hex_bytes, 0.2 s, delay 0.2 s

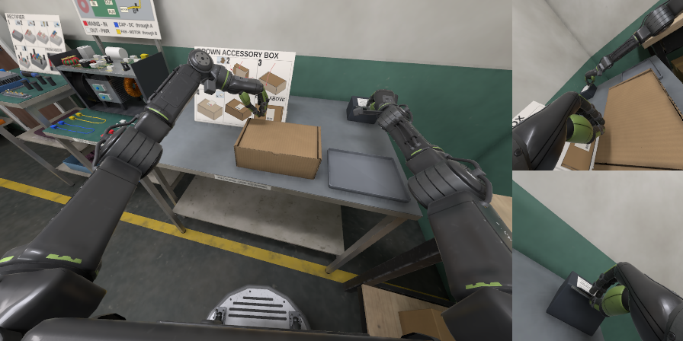R 487 354 694, 22 70 68, 22 -72 66, 0, tips 15 38 125, 24 54 125, 6 53 126, -10 40 66, -21 39 59. L 14 296 538, 37 93 5, -92 37 -14, 0, tips 15 -41 125, 21 -53 125, 4 -52 125, -13 -52 122, -28 -54 109. Base. Camera 441, 0 74 67, 100 0 0

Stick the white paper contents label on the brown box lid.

80482178087A807806FEB81288E7C87EE7C87DD7F97C07E38008007EC8058007D97F77FF806800800800FFF7EE87382680D7C78137FF7DF80D800800800800800800800800800
